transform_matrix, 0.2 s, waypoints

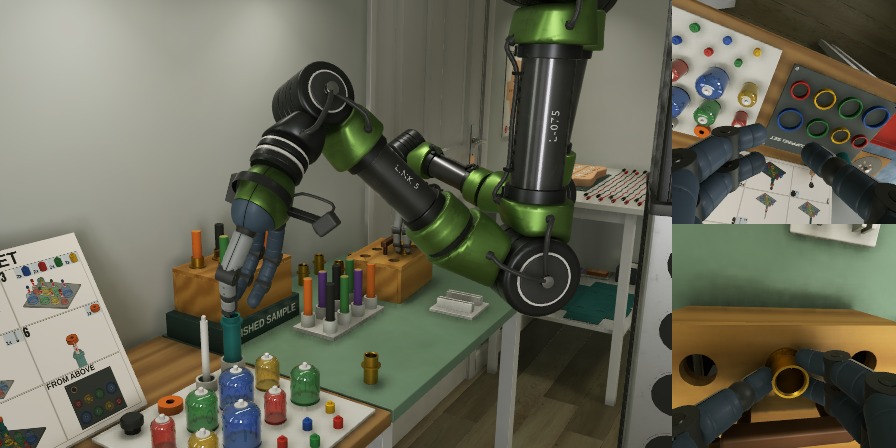R 431 -418 105, 2 14 -99, -4 99 14, 14, tips 0 -14 143, 12 16 146, -12 17 147. L 363 449 285, 27 8 -96, -10 99 5, 25, tips 0 21 145, 12 -21 146, -12 -20 146. Base. Camera -18 1077 554, 37 -89 -25, -92 -39 0
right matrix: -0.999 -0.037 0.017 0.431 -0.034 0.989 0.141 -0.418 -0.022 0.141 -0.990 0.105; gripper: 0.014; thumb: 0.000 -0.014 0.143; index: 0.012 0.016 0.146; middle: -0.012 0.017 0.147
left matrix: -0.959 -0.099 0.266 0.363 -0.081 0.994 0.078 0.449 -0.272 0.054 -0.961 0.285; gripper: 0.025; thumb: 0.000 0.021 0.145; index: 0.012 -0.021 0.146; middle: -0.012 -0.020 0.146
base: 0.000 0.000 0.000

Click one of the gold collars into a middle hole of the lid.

right matrix: -0.999 -0.037 0.017 0.431 -0.034 0.990 0.140 -0.418 -0.022 0.139 -0.990 0.107; gripper: 0.000; thumb: 0.000 0.019 0.122; index: 0.012 -0.014 0.130; middle: -0.012 -0.015 0.130
left matrix: -0.959 -0.099 0.266 0.362 -0.081 0.994 0.077 0.449 -0.272 0.052 -0.961 0.285; gripper: 0.024; thumb: 0.000 0.022 0.145
